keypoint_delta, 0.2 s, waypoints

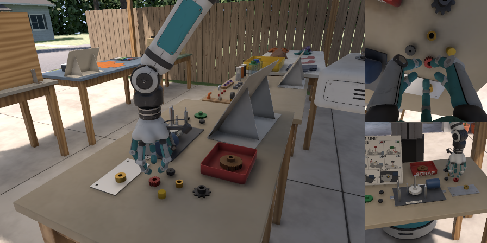R -92 379 618, 0 100 1, -89 1 -45, 41, tips 0 -29 146, 27 -9 146, 17 23 146, -17 23 146, -27 -9 146. Camera 438, -1 37 93, 100 3 0

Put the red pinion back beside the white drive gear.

R499512491495499497503499501t500500500i500500500m500500500r500500500l500500500
